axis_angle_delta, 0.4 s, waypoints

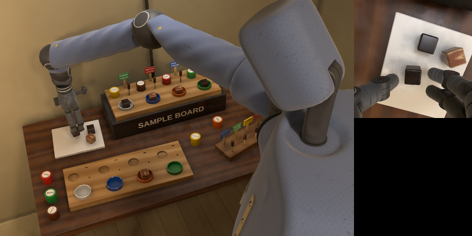R 928 -627 69, 0 0 -100, -71 70 0, 44, tips 0 -34 177, 15 32 178, -15 32 178. Base. Camera 110 559 1298, 23 -71 -66, -96 -27 -4

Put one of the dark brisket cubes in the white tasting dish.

position: 0.0 0.0 -2.1; rotation: -0.61 -0.78 -0.15 0.1; gripper: 4.4; thumb: 0.0 0.0 0.0; index: 0.0 0.1 0.0; middle: 0.0 0.0 0.0
